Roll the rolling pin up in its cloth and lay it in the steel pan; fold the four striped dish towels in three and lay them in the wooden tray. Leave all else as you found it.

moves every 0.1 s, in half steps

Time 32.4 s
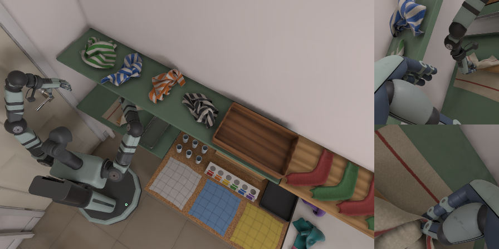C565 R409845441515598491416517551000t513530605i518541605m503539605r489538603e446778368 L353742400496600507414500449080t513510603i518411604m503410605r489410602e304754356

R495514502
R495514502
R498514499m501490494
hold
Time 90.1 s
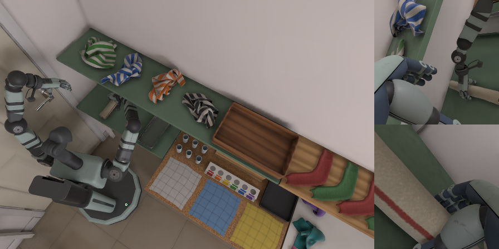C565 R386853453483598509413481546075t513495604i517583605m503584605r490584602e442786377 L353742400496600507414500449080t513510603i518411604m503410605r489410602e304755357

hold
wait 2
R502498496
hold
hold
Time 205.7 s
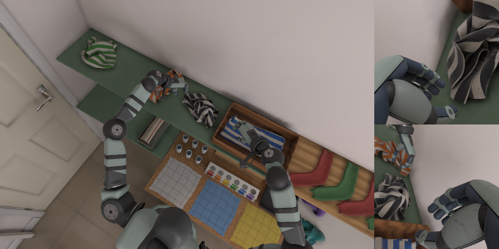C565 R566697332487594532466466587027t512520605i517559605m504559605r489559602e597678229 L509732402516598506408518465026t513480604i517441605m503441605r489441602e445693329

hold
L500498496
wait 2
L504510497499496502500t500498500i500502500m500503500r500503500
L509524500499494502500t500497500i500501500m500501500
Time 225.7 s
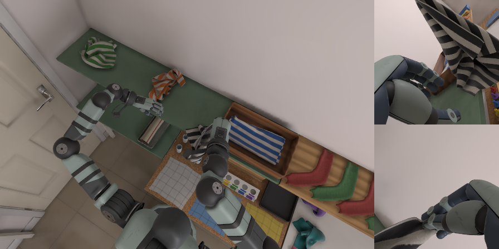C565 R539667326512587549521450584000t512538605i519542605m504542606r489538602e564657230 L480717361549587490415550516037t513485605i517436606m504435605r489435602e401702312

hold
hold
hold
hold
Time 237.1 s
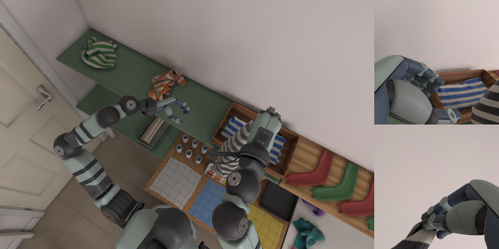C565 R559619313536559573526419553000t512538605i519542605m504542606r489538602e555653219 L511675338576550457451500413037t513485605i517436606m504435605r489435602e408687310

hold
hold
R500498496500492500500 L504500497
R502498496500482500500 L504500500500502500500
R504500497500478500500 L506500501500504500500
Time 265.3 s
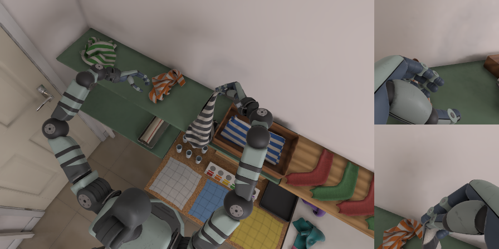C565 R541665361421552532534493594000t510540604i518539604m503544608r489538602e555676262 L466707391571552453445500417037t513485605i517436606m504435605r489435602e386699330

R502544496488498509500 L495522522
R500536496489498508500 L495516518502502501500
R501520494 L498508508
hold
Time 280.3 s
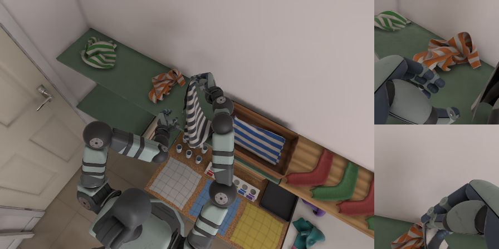C565 R518670377425550543549499587000t510540604i518539604m503544608r489538602e544678271 L500726365559558556569500428030t513482605i517440606m504438605r489438602e443664311

L524510506500496500500t500492498i500505499m500502499e538504489
L522510505500494500500t500499500i500501500m500501500e539508491
L522510505i500499500e540508490
L522512505500496500500e538510489
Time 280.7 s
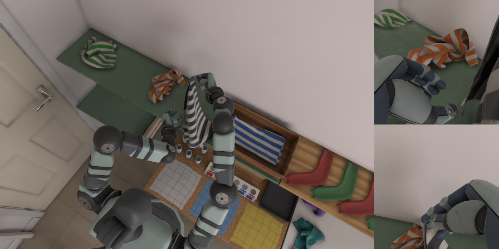C565 R519670376424550543549500587000t510540604i518539604m503544608r489538602e544677271 L505728366557558558571500430024t513478604i517443605m504441605r489440602e450665308

L520510504500496500500e534510491
L512506502e522508496
hold
hold
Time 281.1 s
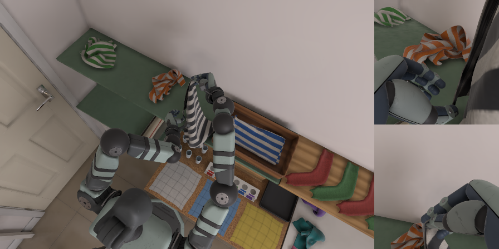C565 R519670376424550543549500587000t510540604i518539604m503544608r489538602e544677271 L509730368556558559573500431026t513480605i517441605m504441605r489440602e455666307

hold
hold
hold
L496496498
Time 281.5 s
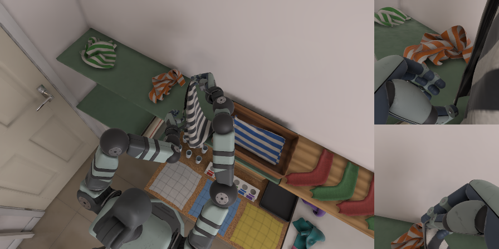C565 R518670376424550543549499587000t510540604i518539604m503544608r489538602e544677271 L508730368556558559573500431026t513480605i517441605m504441605r489440602e455666307

hold
hold
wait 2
L503504504
L507508508e515506497
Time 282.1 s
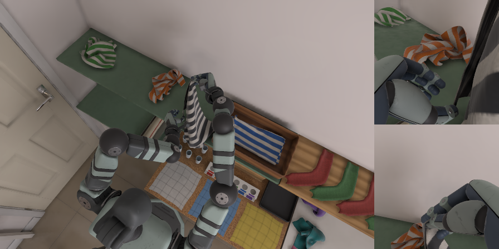C565 R518670376424550543549499587000t510540604i518539604m503544608r489538602e544677271 L508730368556558559573500431026t513480605i517441605m504441605r489440602e455666307

L509510509e520506493
L510506507e520506493
L508508506
L507508508
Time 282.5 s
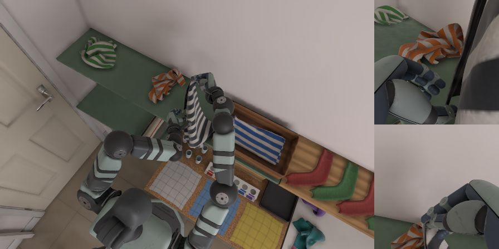C565 R519670377424550543549499587000t510540604i518539604m503544608r489538602e544677271 L511732370556558559573500431026t513480605i517441605m504441605r489440602e458667305

L507508508
L507508508
L504506505
hold
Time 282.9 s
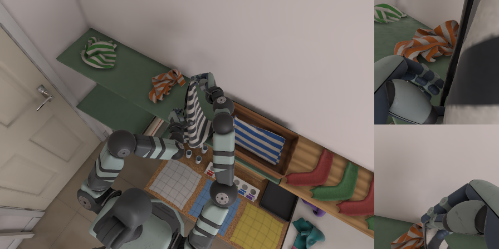C565 R519670377424550543549500587000t510540604i518539604m503544608r489538602e544677271 L512734372556558559573500431026t513480605i517441605m504441605r489440602e460668307

hold
hold
hold
hold
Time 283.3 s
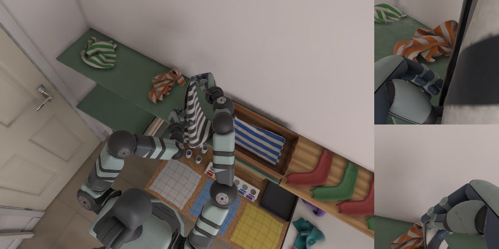C565 R519670376424550543549499587000t510540604i518539604m503544608r489538602e544677271 L512734372556558559573500431026t513480605i517441605m504441605r489440602e460668307

L501498503t500497500i500502500m500502500r500502500
L504498505t500494500i500505500m500505500r500505500
Li500505500r500505500
L498500499t500494500i500505500m500505500r500505500
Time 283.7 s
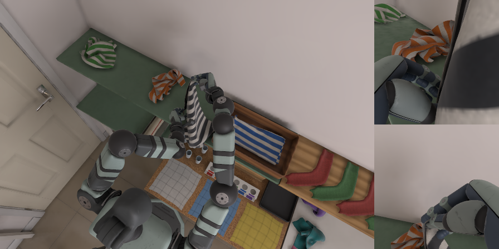C565 R519670377424550543549500587000t510540604i518539604m503544608r489538602e544677271 L513734373556558559573500431017t513475605i517445605m504445605r489445602e460669307

Lt500494500i500505500m500505500r500505500
Lt500495500i500505500m500505500r500505500
Lt500494500i500506500m500505500r500505500
Lt500494500i500506500m500505500r500505500
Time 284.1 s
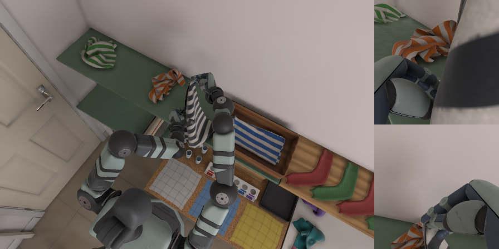C565 R519670376424550543549499587000t510540604i518539604m503544608r489538602e544677271 L513734373556558559573500431004t513468605i517452606m504451605r489451602e460669307

Lt500494500i500506500m500505500r500505500
Lt500494500i500506500m500505500r500506500
Lt500493499i500507499m500505500r500506500
Li500508498m500506500r500506500
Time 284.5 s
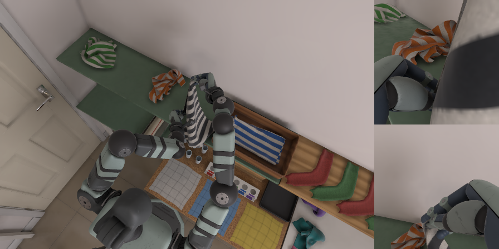C565 R519670377424550543549500587000t510540604i518539604m503544608r489538602e544677271 L513734373556558559573500431000t513466606i518455606m504455606r489458603e460669307

Li500505499m500507499r501505500
Lt501486496i499508497m500504497
Lt502474490i498514494m500506495
Lt505464483i497520491m501509494
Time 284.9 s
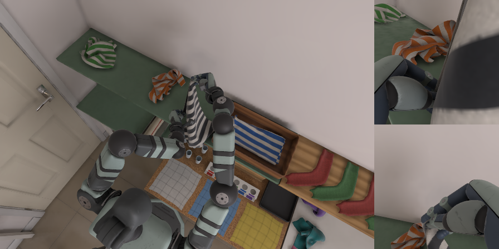C565 R519670376424550543549500587000t510540604i518539604m503544608r489538602e544677271 L513734373556558559573500431000t512465606i517455606m503456606r490462603e460669307

Lt505463481i498522490m501511494
hold
hold
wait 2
R502498488499498497500 L483486502500512504500
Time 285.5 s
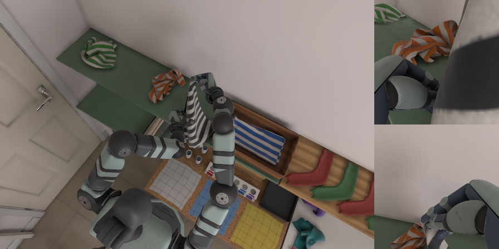C565 R519670376424550543549500587000t510540604i518539604m503544608r489538602e544677271 L513734373556558559573500431000t512464606i518455606m504456606r490462602e460669307

R507496479500496496500 L466474504500524509500
R507496474501496494500 L457470504499530511500
R504496475501496494500 L455470503499530511500t506464481
R508496477501496494500 L456470506499530511500
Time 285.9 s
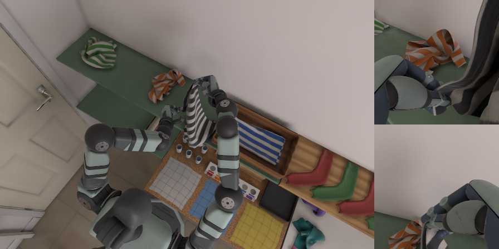C565 R521669372425553540546497589000t510540604i518539604m503544608r489538602e548677268 L505728374563563546555505417000t511464605i518456606m504456606r490462602e444663309

R510496478501496494500 L460470506499530511500
R512498477501498494500 L460470506499532511500
R511498476501496494500 L460470506498532512500
R510496473501496494500 L462468502500530513500
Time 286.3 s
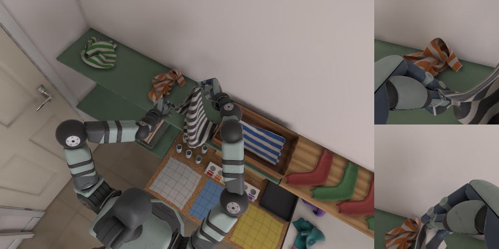C565 R523669368427556539543494590000t510540604i518539604m503544608r489538602e552676265 L497722376566569530535508407000t511464605i518456606m504456606r490462602e422661311

R511496472500496491500e511502492 L466466500501528514500e416520512
R515496467500496491500e513500489 L472460497502528517500e424526514
R516500466499494490500 L480456494504528518500e442524510
R519500465499494488500 L484454491505526521500e458518507
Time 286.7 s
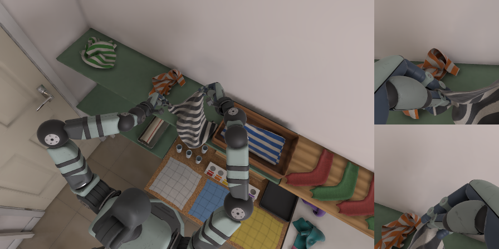C565 R526669363429560537540492591000t510541604i518539604m503544608r489538602e555676261 L491715375563575520517512402000t511464605i518456606m504456606r490462602e406666312

R520498463499494488500 L485452490505526521500e467516507
R520498463499496490500 L485452490505524521500e474516506
R518498462499494488500 L485454490505526521500e481514506
R515498463499494488500 L484454491505526521500e488510505
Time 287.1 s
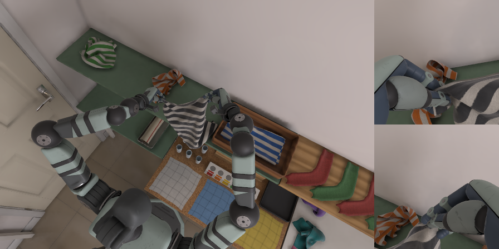C565 R530669355433566534536489593000t509541604i518539604m503544608r489538602e558674256 L488706373554583512496517401000t511463605i518456606m504456606r490462602e399669313

R515498463499494488500 L482454491505524521500e494506506
R517498464499496490500 L482454491505524521500e499504506
R517498464499496490500 L485454490505526521500e506500506
R515498463499494488500 L489454487506526519500e512498504
